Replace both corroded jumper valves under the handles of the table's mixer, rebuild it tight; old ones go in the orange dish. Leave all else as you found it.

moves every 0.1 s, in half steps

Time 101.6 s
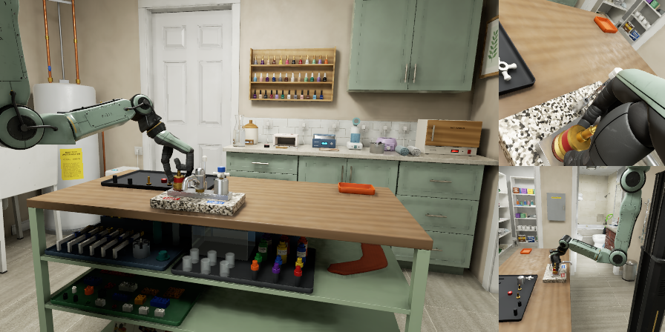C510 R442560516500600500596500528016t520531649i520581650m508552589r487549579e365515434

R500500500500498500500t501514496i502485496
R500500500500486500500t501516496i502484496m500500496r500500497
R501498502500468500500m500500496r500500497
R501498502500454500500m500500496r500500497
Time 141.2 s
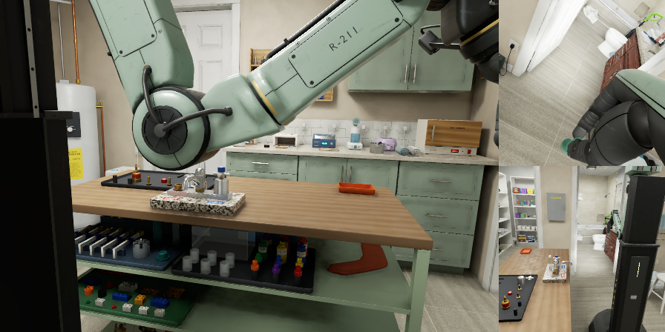C510 R587523337500600500597500475000t520544649i522567650m508554576r487551568e480509354

B564504562
B563504561
B561504560
B559504557
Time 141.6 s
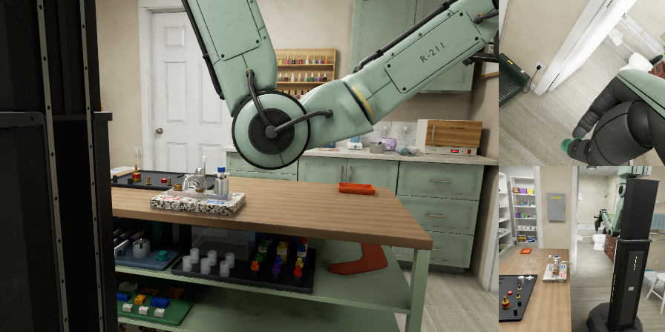C510 R617523364500600500600500494000t520544649i522567650m508554576r487551568e509509360

B556504554
B553503550
B549503546
B545503543
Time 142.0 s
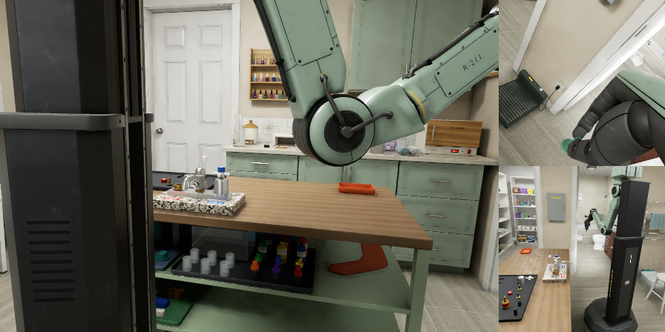C510 R638523390500600500600500510000t520544649i522567650m508554576r487551568e533509369

B541502539
R498498500 B536502533
B531502529
B526501523
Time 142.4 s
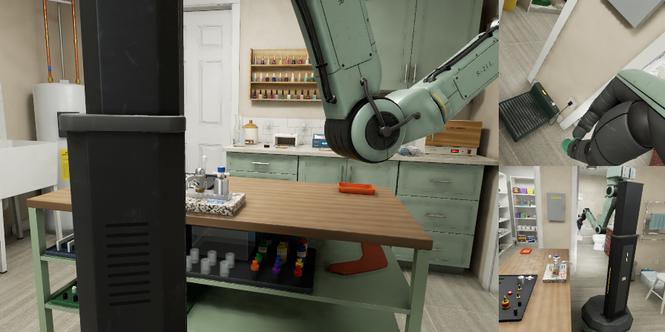C510 R649523410500600500598500520000t520544649i522567650m508554576r487551568e548509378

R498498498 B520501516
R498498496 B515501512
B509501508
hold
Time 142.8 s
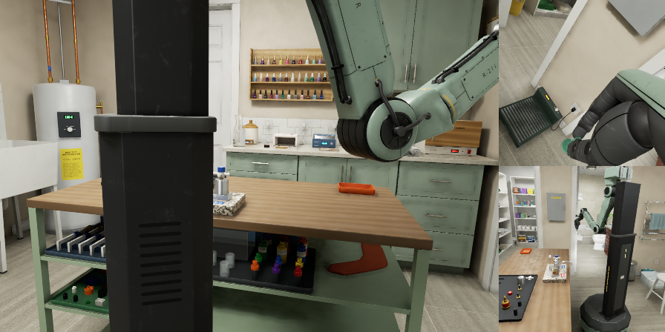C510 R653523415500600500597500523000t520544649i522567650m508554576r487551568e554509382

hold
hold
hold
hold
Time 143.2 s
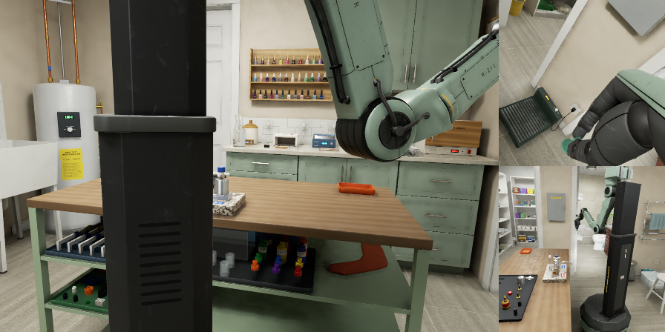C510 R653522415500600500597500523000t520544649i522567650m508554576r487551568e554509382

hold
hold
hold
hold
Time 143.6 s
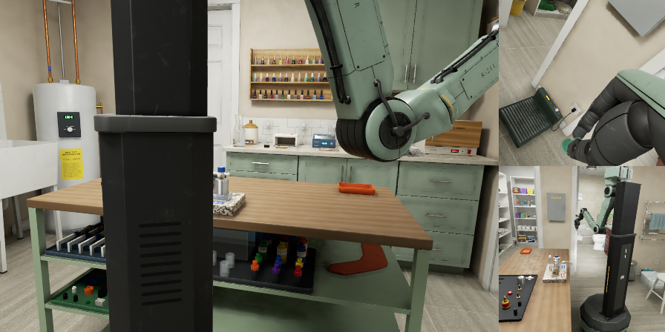C510 R653523416500600500597500523000t520544649i522567650m508554576r487551568e554509382

hold
R492502521500496498500 B500500500
R484502547500492496500
R476502572500490496500
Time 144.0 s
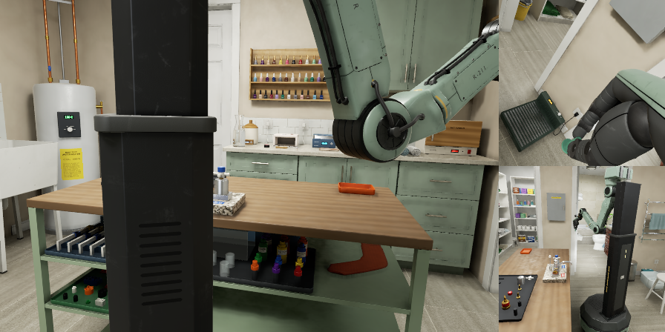C510 R651523423502600501596498527000t520544649i522567650m508554576r487551568e552509383

R468502588500486496500
R465504597503484494500
R465506601505484494500
R465504601505484494500
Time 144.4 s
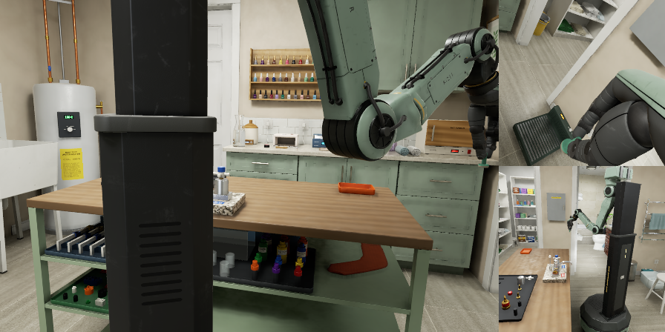C510 R643524444506600502592494538000t520544649i522567650m508554576r487551568e549510388

R465502601503482494500
R465502603505482494500
R465504603505484494500
R465504601505484494500
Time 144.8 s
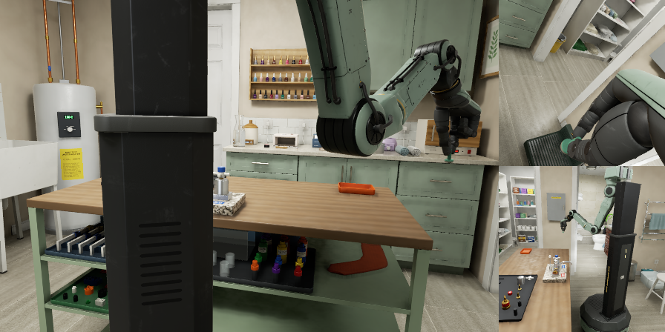C510 R637525464509599504587490548000t520544649i522567650m508554576r487551568e548509394

R465504601505482494500
R467504600506482495500
R467504600506484495500
R467504602506484495500
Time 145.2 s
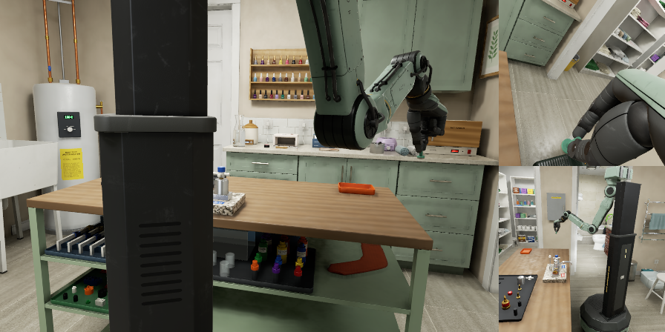C510 R628526490513599509579484560000t520544649i522567650m508554576r487551568e547507402

R465504601506482495500
R465504601506482495500
R465502599506484495500
R467502602506484495500
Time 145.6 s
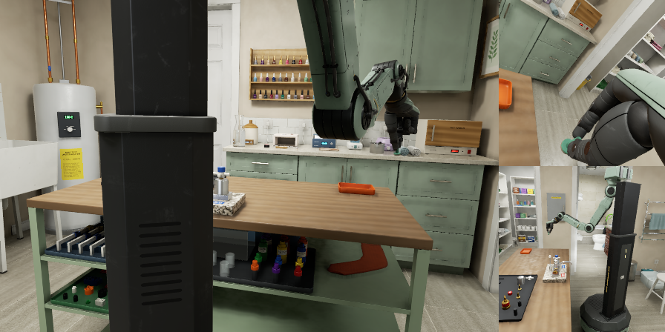C510 R622526509515598514571479568000t520544649i522567650m508554576r487551568e548503411

R467504602506482495500
R467504600506482497500
R467504600506484497500
R467502602506484497500
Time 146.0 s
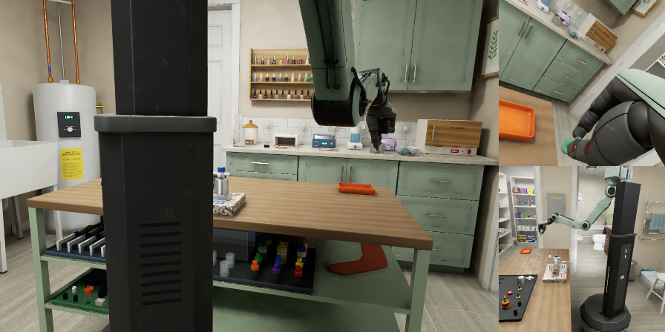C510 R613528535516597520560475576000t520544649i522567650m508554576r487551568e549497422

R467502602508484495500
R469502600508484495500
R469504598508484497500
R472502592508484497500
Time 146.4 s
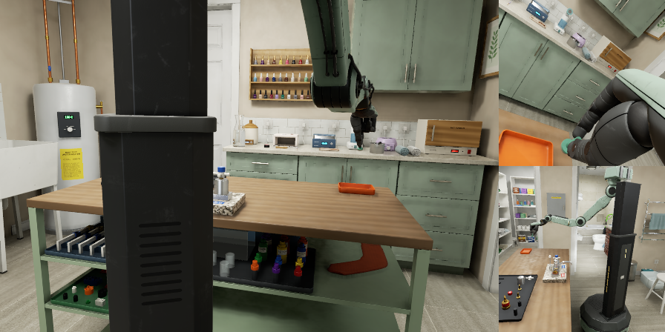C510 R607528555516595525550470581000t520544649i522567650m508554576r487551568e550487435

R475502582506486497500
R480500567506488499500
R486500551504492498500
R494500528
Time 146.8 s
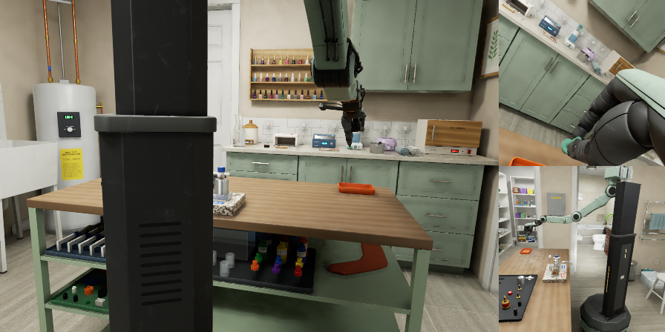C510 R601529571516594530542466584000t520544649i522567650m508554576r487551568e551475447

R499498510502498500500
hold
hold
hold
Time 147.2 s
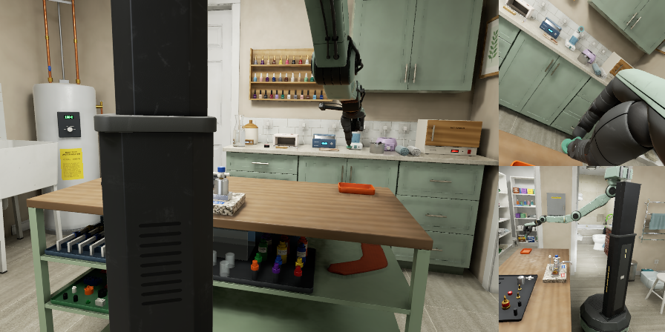C510 R601529572515594531541466584000t520544649i522567650m508554576r487551568e552474448

hold
R500502498t502511496i501490497
R500510498e500512498
R502522500e500524500
R502534500e500538500
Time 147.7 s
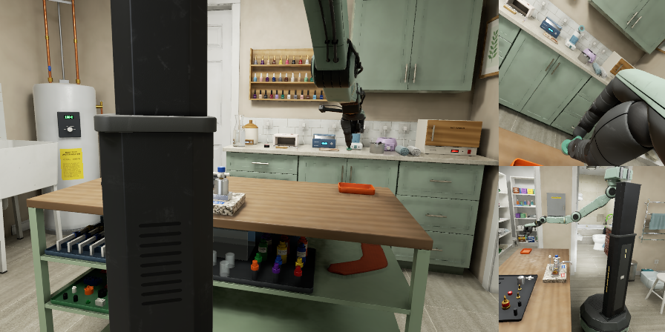C510 R601531571515594531541466584000t520545648i522568651m508554576r487551568e552476448

R500544500e500542500
R500556500e500538502
R500550500e500538502
R500540500e500542500
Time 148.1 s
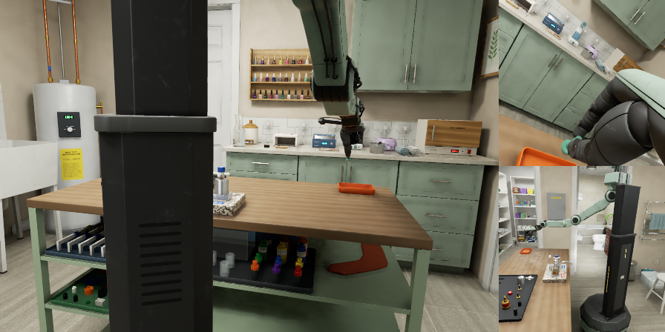C510 R601542572515594530542466584000t521545648i522568651m508554576r487551568e552485448

R500538500e500544498
R500542498e500544500
R500540500e500542500
R500540500e500542500
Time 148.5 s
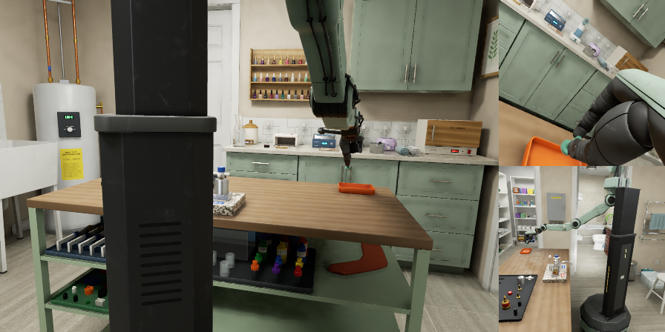C510 R602552572515594531542466584000t521545648i522568651m508554576r487551568e552494448

R498540500t501509497i502488496e500542500
R498540500e500542500
R500540500e500542500
R500536498e500544498
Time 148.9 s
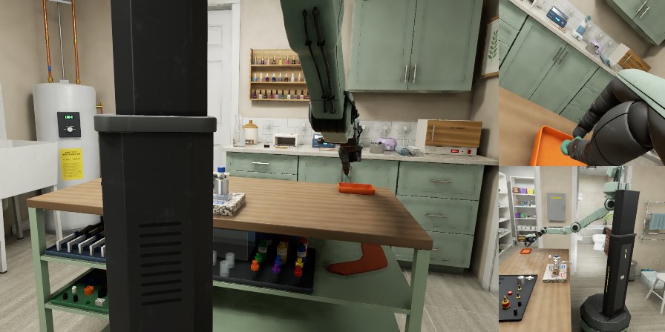C510 R601561572515594531542466584000t520545648i522567651m508554576r487551568e552504448

R500524498e498540496
R500510500e500522498
hold
R500498500
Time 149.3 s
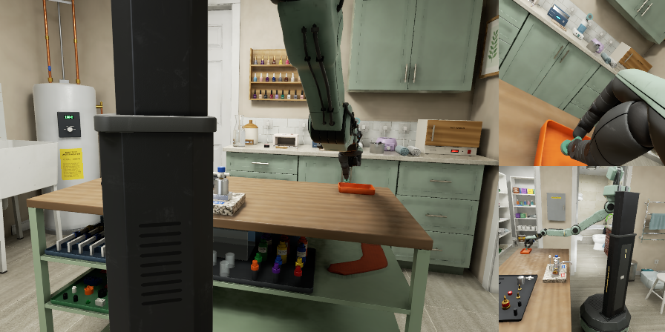C510 R601564572515594531541466584000t520544648i522567651m508554576r487551568e552509448

hold
hold
R504522502
R506542505
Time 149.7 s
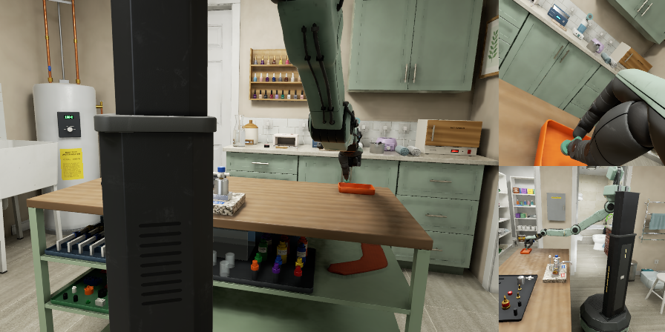C510 R602566572515594531542466584000t520544648i522567651m508554576r487551568e552508448

R504542502
R500530500
R498516498
hold
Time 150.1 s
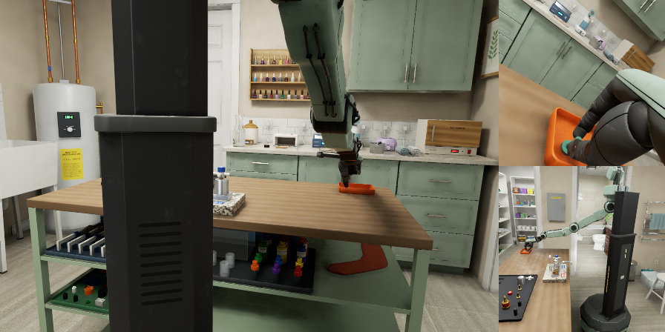C510 R602573572515594530541466584000t520544648i522567651m508554576r487551568e553503451

hold
Rt500510497
Rt500507498i502491497
Rt500502499i500497499
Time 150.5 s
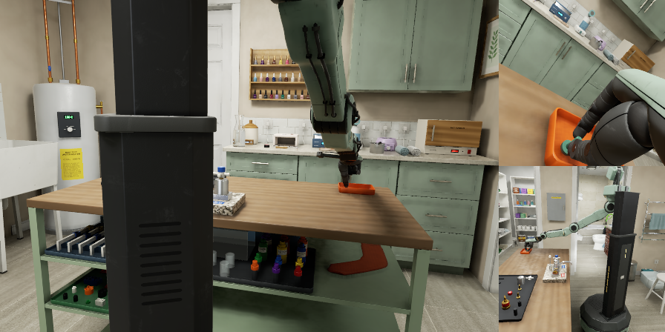C510 R602573572515594531541466584000t520544648i522567651m508554576r487551568e553503451

R500500500500502500500t501500500i500501500
Rt501500500
Rt500499500i500501500
Ri500501500
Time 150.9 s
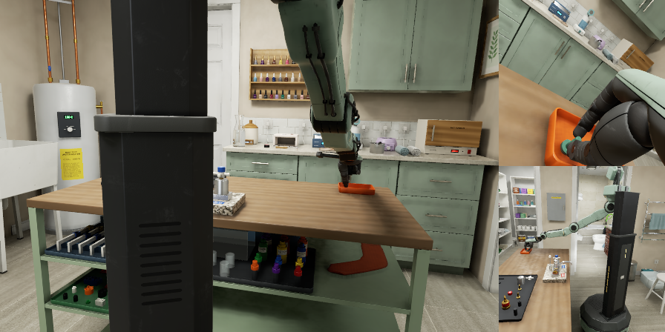C510 R602573572515594530542466584000t520543649i522569651m508554576r487551568e553503452

R500498500500502500500t500497500i499503500
R500492500500500500500t500493500i499507500m500499503r500499503
R500490498500496500500t500492500i499508499m500500505r500498507
R500494498t499495500m500499509r500497508
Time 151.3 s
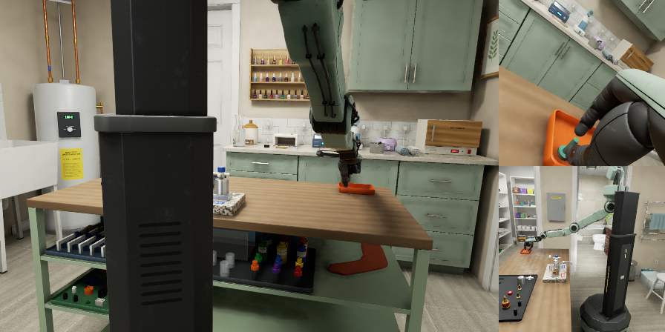C510 R602571572515594531542466584008t520537649i521575650m508553579r487550571e553504451

Rr500498508
Rm500501505
R500498500m500500503r500500503
Rm500500503
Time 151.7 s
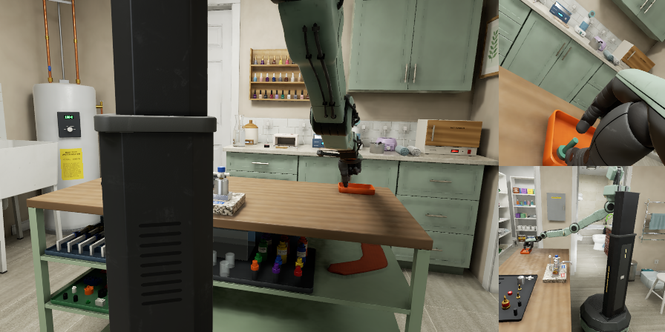C510 R602571572515594531541466584012t519535649i521578650m508553586r487548579e553504451

hold
Rm500500502r500500501
Rm500500502
R500496500
R500488500e500488500
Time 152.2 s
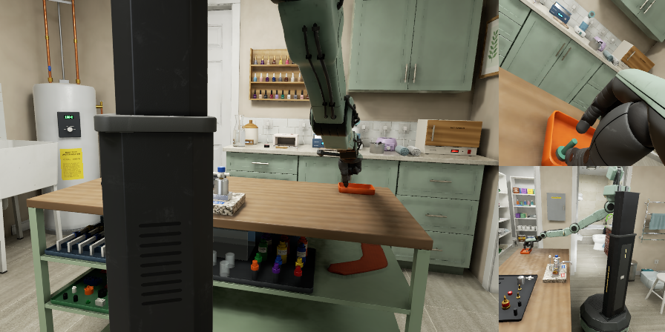C510 R602570572515594531541466584012t519535649i521578650m508553589r487548580e553505450

R500476500e500470502
R500462500e500462500
R500452498e498468496
R500450498e499468494
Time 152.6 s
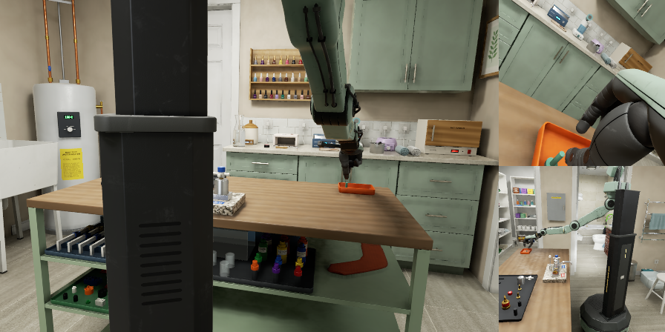C510 R602561572515594531541466584012t519535649i521578650m508553590r487548580e553498450

R500456500e498462498
R500460500e500462500
R500464500e500462500
R500466498e500462500
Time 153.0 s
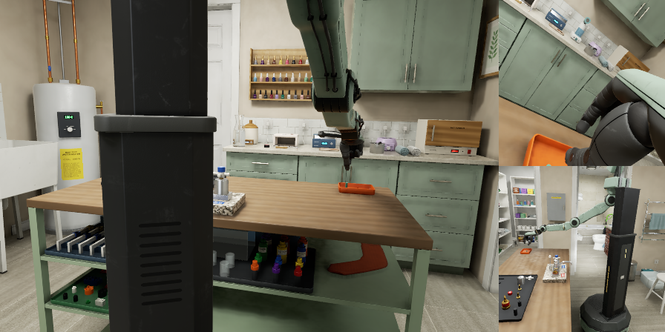C510 R602554572515594531541466584012t519535649i521578650m508553590r487548580e553490450

R500464500e500460500
R500460500e500464500
R498462500e498464500
R498462498e498462500
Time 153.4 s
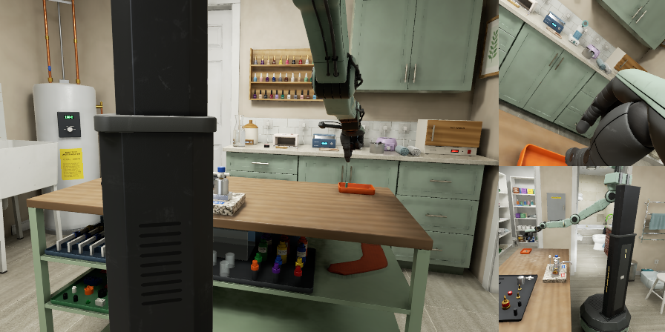C510 R602544572515594531541466584012t519535649i521578650m508553590r487548580e553482450

R500462500e500458500
R502462500e500458500
R500462500e500460500
R500466500e500458500
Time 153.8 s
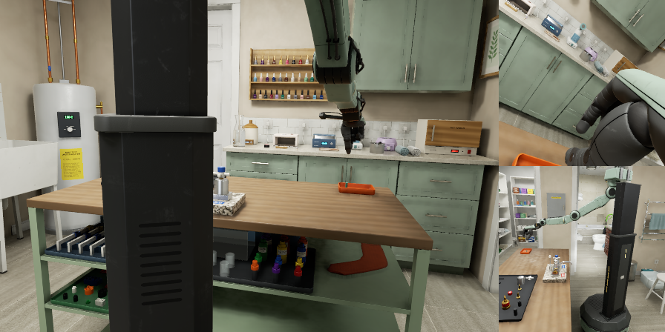C510 R602536572515594531541466584012t519535649i521578650m508553590r487548580e553473450

R500474500e502454504
R500486498e502470504
Re500492500
hold
